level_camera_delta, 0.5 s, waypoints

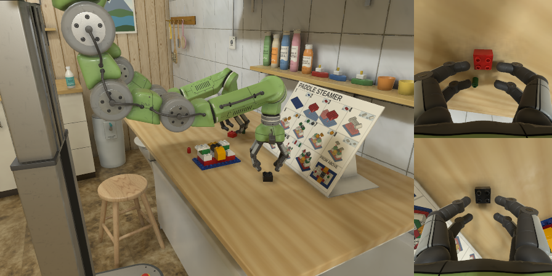R 195 456 909, 0 100 1, -100 0 9, 42, tips 19 -29 147, 18 29 147, -18 29 146, -18 -29 146. L 120 477 1310, 15 97 17, -75 0 67, 41, tips 19 28 130, 18 -29 131, -18 -29 131, -18 29 131. Base. Camera 1360, -1 36 93, 100 2 0

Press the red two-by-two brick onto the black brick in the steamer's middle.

R500500500t500499500i500500500m500500500r500500500 L501514499500500500485t500494500i500510500m500510500r500490500
